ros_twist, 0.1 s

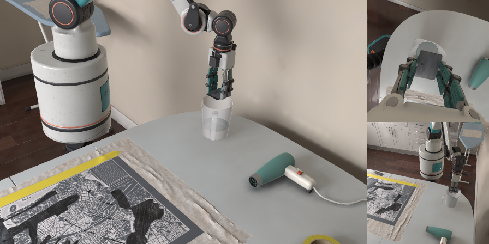R 596 -127 196, 1 0 -100, 74 -67 1, 54. Camera 548 -1480 917, -5 84 -54, 100 8 3

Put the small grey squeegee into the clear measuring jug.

twist: {linear: {x: -0.002, y: 0.003, z: -0.047}, angular: {x: 0.00, y: 0.00, z: 0.00}}
gripper: {position: 0.046}
